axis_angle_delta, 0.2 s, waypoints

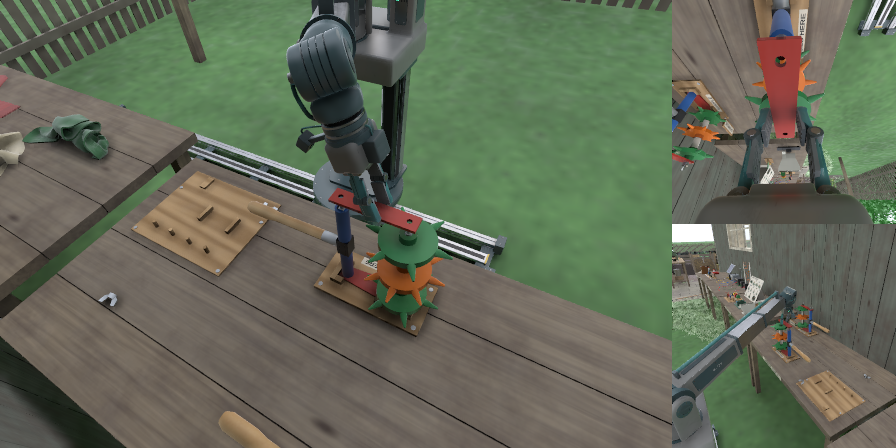R 759 470 1031, 0 34 -94, -100 0 0, 31. Base. Camera 1124 645 1465, -53 -38 -76, -51 86 -7

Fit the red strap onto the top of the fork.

position: -0.1 0.0 -1.0; rotation: 0.37 -0.93 -0.02 0.3; gripper: 0.0
base: 0.0 0.0 0.0
